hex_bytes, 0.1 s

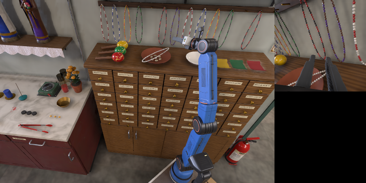R 274 523 1080, -46 26 85, 85 43 32, 27. Camera 2055, 0 69 72, 100 0 0

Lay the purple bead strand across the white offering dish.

86086E827814858726CA4
